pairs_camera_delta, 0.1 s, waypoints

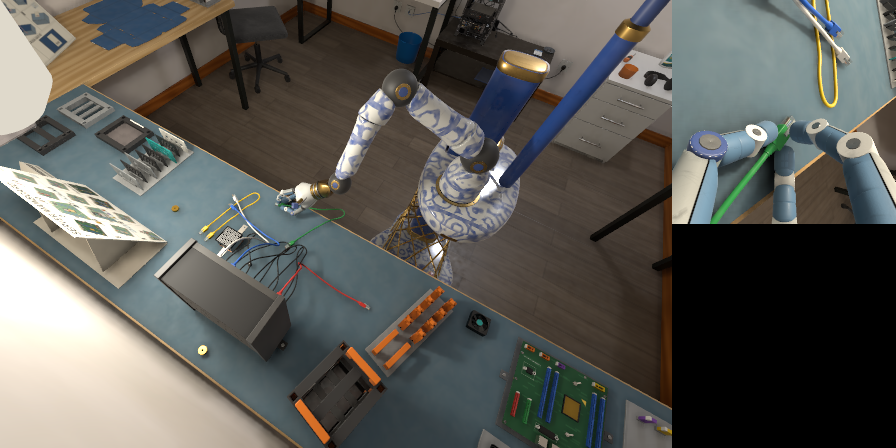R -193 -76 1130, -82 22 53, -18 -97 13, 14, tips 0 -15 147, 12 7 147, -13 8 147. Base. Camera 953, 7 -52 -85

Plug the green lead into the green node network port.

position x=-1 y=-1 z=+2 rotation rx=+0.1 ry=+0.2 rz=+0.1 grip=-14 thumb thumb_x=+0 thumb_y=+11 thumb_z=-6 index index_x=-14 index_y=-8 index_z=-9 middle middle_x=+15 middle_y=-10 middle_z=-10 | base forward=+0 left=+0 turn_left=+0.0
